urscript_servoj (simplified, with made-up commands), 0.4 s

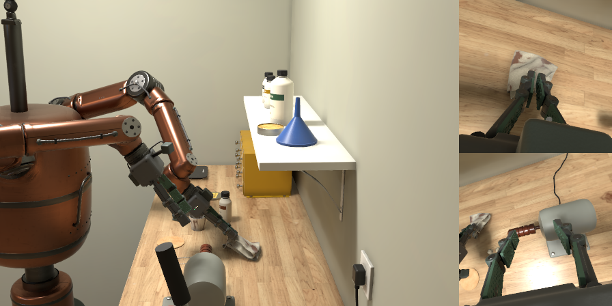R joints 111 105 -101 114 -89 58 -147, 546 -402 273, 57 0 -82, 0 -100 0, 71. L joints 118 9 -121 75 -105 46 -75, 675 -117 78, 71 -2 -71, -2 -100 0, 6. Torso joints 448. Camera 649 -1678 811, 1 96 -28, 100 -2 -1
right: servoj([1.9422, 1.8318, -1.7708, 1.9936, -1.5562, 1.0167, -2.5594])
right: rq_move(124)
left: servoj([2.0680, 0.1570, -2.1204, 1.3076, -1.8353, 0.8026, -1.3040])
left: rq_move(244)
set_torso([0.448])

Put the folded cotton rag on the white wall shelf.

right: servoj([1.9428, 1.8329, -1.7701, 1.9955, -1.5569, 1.0175, -2.5584])
left: servoj([2.1169, 0.1955, -2.0985, 1.3533, -1.8037, 0.8200, -1.3263])
